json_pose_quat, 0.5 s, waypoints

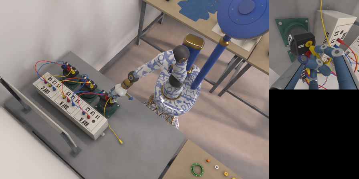R 364 -355 189, 46 -38 -80, 61 -53 59, 19, tips 0 28 100, 13 2 143, -12 4 142. Base. Camera 919 -49 1488, -47 -13 -87, -41 91 8
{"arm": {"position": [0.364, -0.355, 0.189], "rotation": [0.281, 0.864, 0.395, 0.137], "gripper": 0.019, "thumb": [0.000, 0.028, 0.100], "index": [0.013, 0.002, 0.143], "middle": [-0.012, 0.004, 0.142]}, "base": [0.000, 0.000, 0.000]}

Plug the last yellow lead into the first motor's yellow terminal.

{"arm": {"position": [0.364, -0.355, 0.176], "gripper": 0.004, "index": [-0.003, 0.000, 0.135], "middle": [0.004, 0.002, 0.134]}}
